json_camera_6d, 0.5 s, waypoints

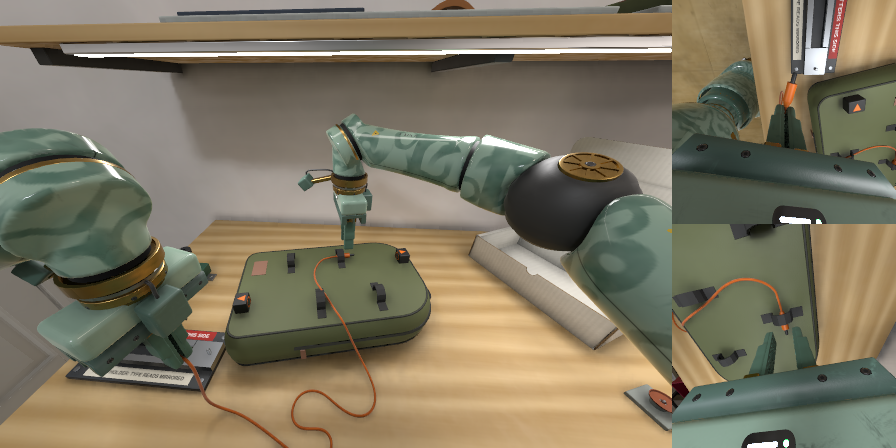R 25 34 503, 0 85 53, -15 -52 84, 24. L -195 157 274, 0 85 53, 34 -50 80, 2. Base. Head 0 32. Camera 1255, 0 -85 -53
{"right": {"position": [0.025, 0.034, 0.503], "rotation": [-0.989, 0.075, -0.128, -0.148, -0.525, 0.838], "gripper": 0.024}, "left": {"position": [-0.195, 0.157, 0.274], "rotation": [-0.942, -0.179, 0.284, 0.336, -0.496, 0.801], "gripper": 0.002}, "base": [0.000, 0.000, 0.000], "head": [0.001, 0.558]}

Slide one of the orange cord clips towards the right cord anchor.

{"right": {"position": [0.033, 0.051, 0.517], "rotation": [-0.989, 0.076, -0.127, -0.148, -0.525, 0.838], "gripper": 0.024}, "left": {"position": [-0.195, 0.157, 0.274], "rotation": [-0.939, -0.184, 0.292, 0.345, -0.494, 0.798], "gripper": 0.000}, "base": [0.000, 0.000, 0.000], "head": [0.001, 0.558]}
